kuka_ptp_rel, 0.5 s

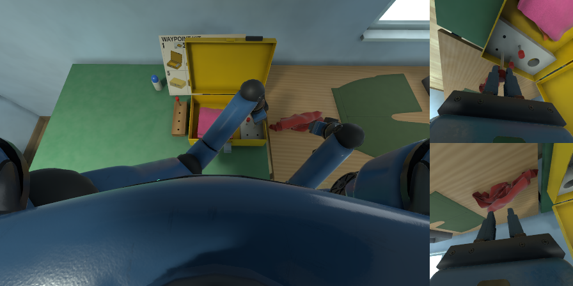R joints 40 -9 133 12 -93 -18, 401 -422 199, 53 -17 -83, 30 95 0, 28. L joints -44 24 95 9 -103 -24, 443 -182 190, 9 -30 -95, 95 33 -1, 17. Torso joints 714. Base. Head 0 69. Camera 86 0 834, 36 0 -93, 0 -100 0

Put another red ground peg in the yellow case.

R: PTP_REL {A1 0.08, A2 0.01, A3 -0.03, A4 0.06, A5 0.01, A6 -0.06}
L: PTP_REL {A1 -2.84, A2 0.32, A3 -6.11, A4 -0.01, A5 7.08, A6 -1.58}
L: GRIP(6.9)
